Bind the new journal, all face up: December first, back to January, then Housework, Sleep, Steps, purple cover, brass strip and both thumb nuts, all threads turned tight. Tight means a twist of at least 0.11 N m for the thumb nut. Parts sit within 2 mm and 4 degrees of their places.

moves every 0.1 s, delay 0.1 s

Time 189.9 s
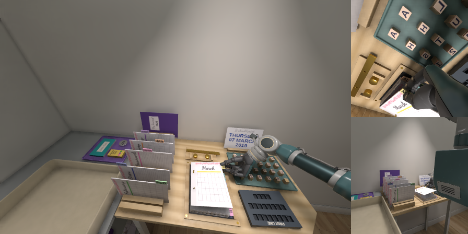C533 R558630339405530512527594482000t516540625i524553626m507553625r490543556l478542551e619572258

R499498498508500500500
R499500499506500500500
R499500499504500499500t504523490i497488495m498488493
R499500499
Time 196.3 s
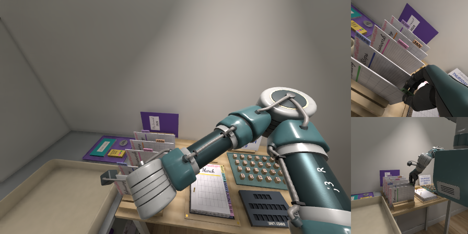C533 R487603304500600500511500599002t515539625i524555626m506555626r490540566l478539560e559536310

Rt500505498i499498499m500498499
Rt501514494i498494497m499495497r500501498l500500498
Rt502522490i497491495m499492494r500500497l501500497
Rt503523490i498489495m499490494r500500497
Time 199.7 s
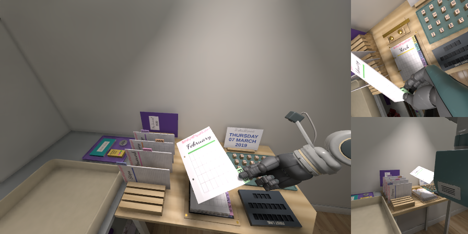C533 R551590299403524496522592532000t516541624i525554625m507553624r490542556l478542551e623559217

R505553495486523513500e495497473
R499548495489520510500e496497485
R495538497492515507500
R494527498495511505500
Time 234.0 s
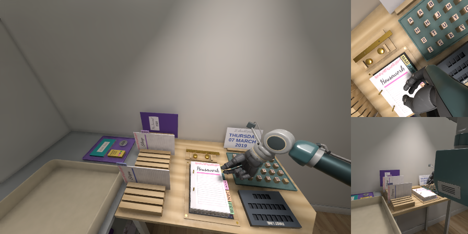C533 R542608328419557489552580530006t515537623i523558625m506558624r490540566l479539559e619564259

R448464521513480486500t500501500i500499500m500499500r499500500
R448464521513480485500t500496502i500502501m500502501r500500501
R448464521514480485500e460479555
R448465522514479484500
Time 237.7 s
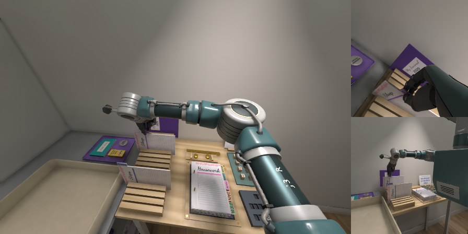C533 R462593360500600500511500599000t515540624i524553625m506553625r490540564l479540557e541545314

R499497499t502521491i497489495r500500497
R499485499r500500497l501501498
R500470499r500500497l500501498
R505454498
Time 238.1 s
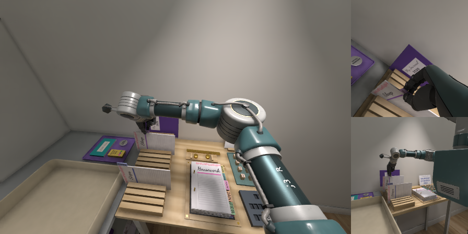C533 R462589360500600500511500599000t515541624i523553625m507553625r490540561l479540555e541542313

R512444497r500500497l500500498e507473493
R518439497e513469490
R522440496m499490494r499501498l500501498e515471489
R523444496498501502500e514476490
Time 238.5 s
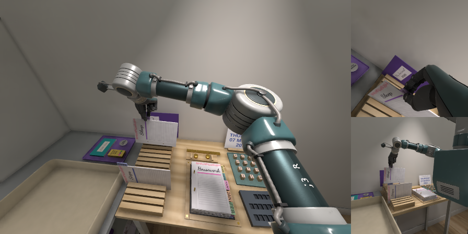C533 R468566360500600500511500599000t515541624i523553625m507553625r491540558l479540552e546530310

R525453496495504505500
R533480494490511512500r500501499
R542509490485516518500
R550529488482518521500
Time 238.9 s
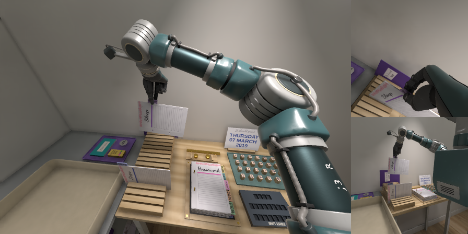C533 R480552358487599491520512597000t515541624i523553625m508553625r490542557l478541551e559530308

R554535485482518520500e563537491
R554539482482518519500i498490496r500501499
R552539481482519518500
R551540481481520519500
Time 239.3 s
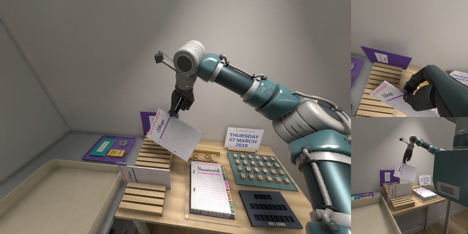C533 R504568350451583474538548579000t515541624i523553625m508554625r490542556l478541551e585546301

R550540481481521520500
R550540480480521520500e552535456
R549538479480521520500e548529448
R550537478481522519500
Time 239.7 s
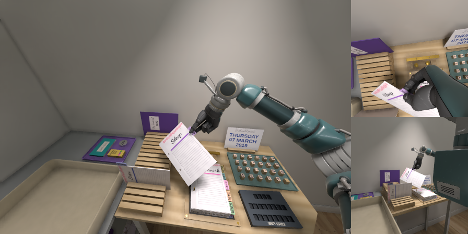C533 R521583342424560473540575553000t515541624i523553625m508554625r490543556l478541551e606562283

R551537477482522518500t503520491m498489494
R551538477483520518500
R549539478484519517500
R542538481486518515500
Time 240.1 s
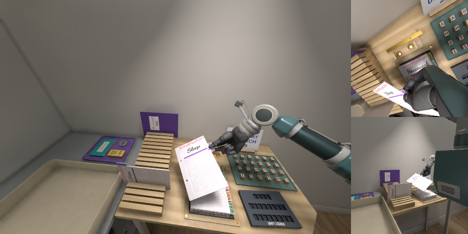C533 R542598334406530488528594519000t515540624i523553625m508553625r490543556l478541551e620568258

R532536484487517513500
R519531489490514510500
R508524494492510507500
R501512497496505504500
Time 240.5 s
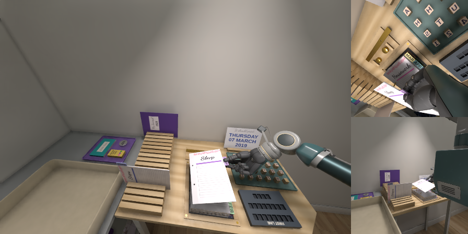C533 R554611330401513507513599498000t515540624i523552625m508553625r490543556l478541551e622567247

R499503499498502502500
hold
Rt504521491
R498501499
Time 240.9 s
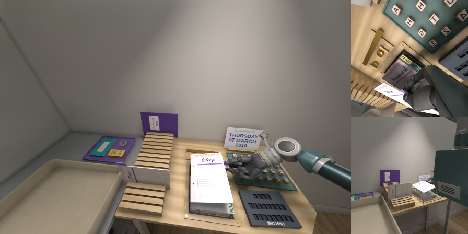C533 R554613329401510510510599494000t515540624i523552625m508553625r490543556l478541551e623568246

R499510498499500502500
R501519497498501503500
R502522497499501503500
R502519497
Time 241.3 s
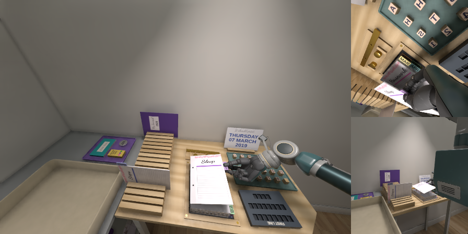C533 R555618329401508510507600493000t515540624i523552625m508553625r490543556l478541551e622569247

R503513498
R503506499501500500500
R502503499
R501502499
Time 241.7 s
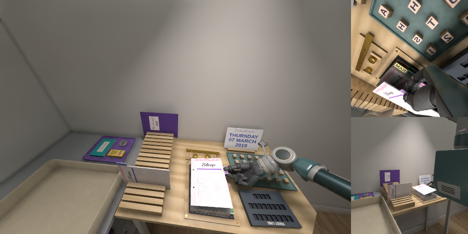C533 R556623329401506510505600494000t515540624i523552625m508553625r490543556l478541551e622570247

R501501499
hold
hold
R499500499499500491500
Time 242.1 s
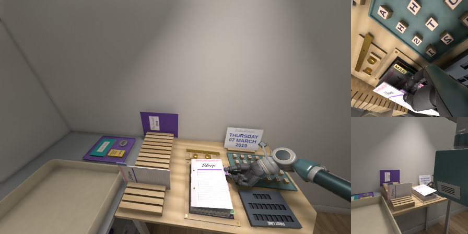C533 R556624329401506510506600494000t515540624i523552625m508553625r490543556l478541551e622570247

R499500499498500483500
R498500500498498483500
R498502500498496487500
R498503500499496490500
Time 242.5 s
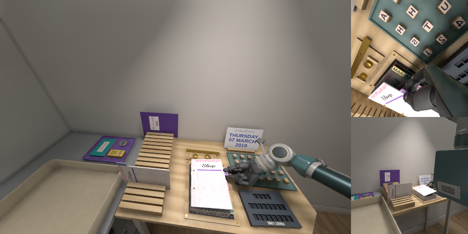C533 R556625329404526508525596492000t515540624i523553625m508554625r490543556l478541551e622570249

R498503500500497492500
R498502499500498495500
hold
hold
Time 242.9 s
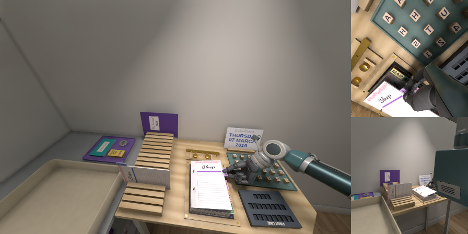C533 R556627329406535504535593492000t516541624i523553625m508554625r490543556l478541551e621570251

hold
Rt502510496i499495498m498494497
Rt500499500i500499500m500499500
Ri500501500m500501500
Rt500499500i500502500m501502500
Rt500499500i500502500
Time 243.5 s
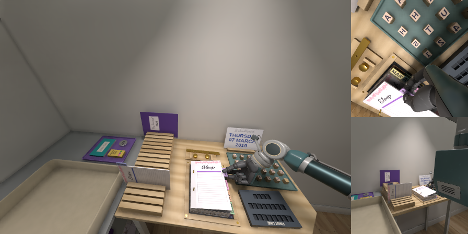C533 R556627329406535504535593492002t515539624i524555626m508556626r490543556l478541551e621570251

Rt500498500i500502500m500502500
R499499500t500494500i500506499m499505499r500500503l500499502
Ri500505500m499505500r500499504l500498505
Rm499503500r500497504l500499504
